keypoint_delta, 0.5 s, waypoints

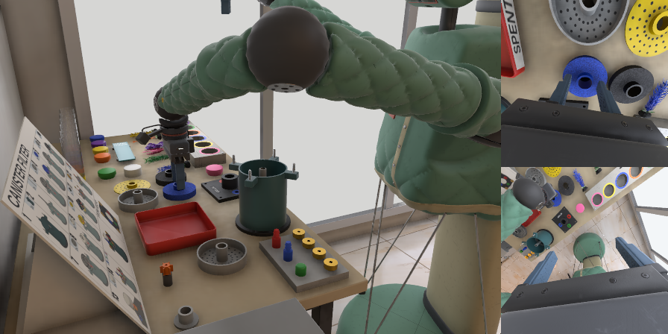R -64 22 1181, 0 100 -1, -2 1 100, 110. L -194 442 1021, 0 100 0, -36 0 93, 48. Base. Camera 481, 0 37 93, 100 1 0

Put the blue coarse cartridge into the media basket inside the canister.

R500500500 L501504500507500478491500519 B500500500
